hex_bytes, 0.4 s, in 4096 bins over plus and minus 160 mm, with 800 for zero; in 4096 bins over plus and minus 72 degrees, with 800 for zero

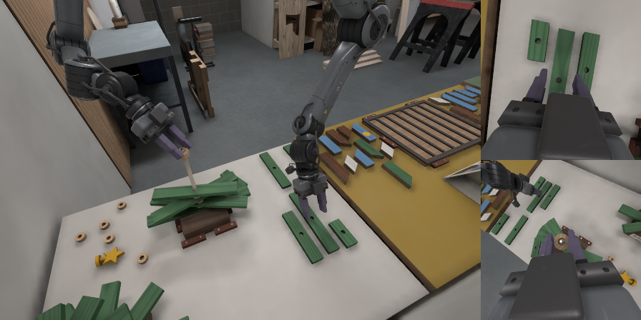R -176 375 426, 63 72 -30, -43 0 -90, 29. L 206 634 387, 19 85 -49, -93 0 -37, 52. Base. Camera 696, -4 70 71, 100 6 0

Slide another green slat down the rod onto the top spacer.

566801AB7800800800FFF76D7F48DB803905806716800800800
